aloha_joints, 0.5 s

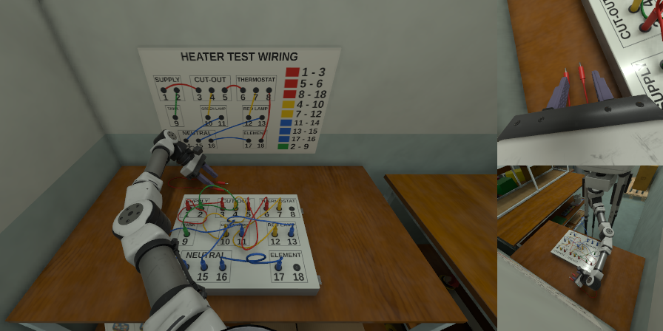R joints -45 80 79 41 64 98 101, 851 144 57, -9 -66 -74, -99 15 -1, 44. Torso joints 672. Base. Head 0 39. Camera 255 0 615, 78 0 -63, 0 -100 0
[-0.784, 1.391, 1.372, 0.714, 1.118, 1.716, 1.757, 0.40, 0.672, 0.000, 0.000, 0.000, 0.001, 0.684]

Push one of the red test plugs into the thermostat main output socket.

[-0.792, 1.327, 1.395, 0.773, 1.143, 1.652, 1.741, 0.21, 0.672, 0.000, 0.000, 0.000, 0.001, 0.684]
